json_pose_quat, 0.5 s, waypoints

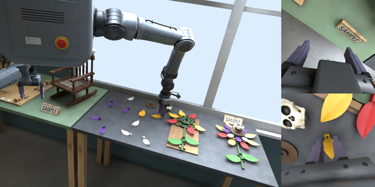R 235 -613 30, 0 0 -100, -99 -11 0, 27. L 250 170 123, 0 0 -100, 0 -100 0, 94. Base. Camera -874 -181 739, 87 -21 -45, -17 -98 13
{"right": {"position": [0.235, -0.613, 0.030], "rotation": [0.002, -0.745, 0.667, 0.000], "gripper": 0.027}, "left": {"position": [0.250, 0.170, 0.123], "rotation": [0.000, 1.000, 0.000, 0.000], "gripper": 0.094}, "base": [0.000, 0.000, 0.000]}

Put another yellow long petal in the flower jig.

{"right": {"position": [0.235, -0.613, 0.017], "gripper": 0.028}, "base": [0.001, 0.000, -0.001]}
